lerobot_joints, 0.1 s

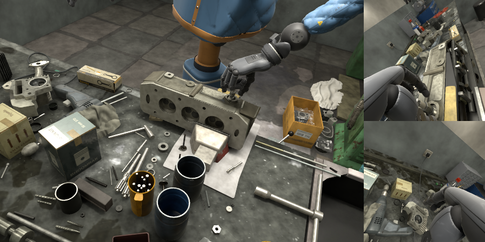R joints 105 1 -104 85 -113 75 -90, 523 77 367, 0 0 -100, 100 0 0, 96, tips 17 -13 122, 29 106 124, 6 107 125, -18 107 121. L joints 72 118 -124 134 24 -7 32, 216 421 187, 12 0 -99, -91 40 -11, 21, tips 17 -21 124, 26 -72 125, 6 -44 75, -13 -40 67. Torso joints 505. Camera 713 892 647, -42 -61 -68, -87 49 9
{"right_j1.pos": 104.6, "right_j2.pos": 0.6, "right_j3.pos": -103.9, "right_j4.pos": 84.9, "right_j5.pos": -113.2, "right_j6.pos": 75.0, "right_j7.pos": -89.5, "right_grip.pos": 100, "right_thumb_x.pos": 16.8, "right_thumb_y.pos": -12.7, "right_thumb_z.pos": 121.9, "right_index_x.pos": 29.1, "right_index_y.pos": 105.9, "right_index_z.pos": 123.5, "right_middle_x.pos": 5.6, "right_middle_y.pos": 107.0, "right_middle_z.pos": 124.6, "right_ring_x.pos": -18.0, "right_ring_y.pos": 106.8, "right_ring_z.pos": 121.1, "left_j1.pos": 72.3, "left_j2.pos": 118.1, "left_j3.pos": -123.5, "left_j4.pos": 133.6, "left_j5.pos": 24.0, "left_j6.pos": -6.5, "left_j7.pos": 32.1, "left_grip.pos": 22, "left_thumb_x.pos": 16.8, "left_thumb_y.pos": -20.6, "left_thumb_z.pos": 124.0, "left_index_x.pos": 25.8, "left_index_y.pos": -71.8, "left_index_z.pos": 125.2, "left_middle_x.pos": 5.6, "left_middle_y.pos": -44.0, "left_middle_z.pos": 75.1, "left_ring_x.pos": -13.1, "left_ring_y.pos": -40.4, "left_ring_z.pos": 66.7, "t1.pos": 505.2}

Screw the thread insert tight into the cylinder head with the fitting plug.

{"right_j1.pos": 104.6, "right_j2.pos": 0.5, "right_j3.pos": -103.9, "right_j4.pos": 84.8, "right_j5.pos": -113.2, "right_j6.pos": 75.1, "right_j7.pos": -89.6, "right_grip.pos": 100, "right_thumb_x.pos": 16.8, "right_thumb_y.pos": -12.7, "right_thumb_z.pos": 121.9, "right_index_x.pos": 29.1, "right_index_y.pos": 105.9, "right_index_z.pos": 123.5, "right_middle_x.pos": 5.6, "right_middle_y.pos": 107.0, "right_middle_z.pos": 124.6, "right_ring_x.pos": -18.0, "right_ring_y.pos": 106.8, "right_ring_z.pos": 121.1, "left_j1.pos": 64.2, "left_j2.pos": 116.1, "left_j3.pos": -118.1, "left_j4.pos": 130.7, "left_j5.pos": 22.3, "left_j6.pos": 2.7, "left_j7.pos": 28.5, "left_grip.pos": 11, "left_thumb_x.pos": 17.8, "left_thumb_y.pos": -31.6, "left_thumb_z.pos": 122.1, "left_index_x.pos": 24.8, "left_index_y.pos": -61.8, "left_index_z.pos": 123.2, "left_middle_x.pos": 5.6, "left_middle_y.pos": -44.0, "left_middle_z.pos": 73.1, "left_ring_x.pos": -13.1, "left_ring_y.pos": -40.4, "left_ring_z.pos": 65.7, "t1.pos": 504.9}
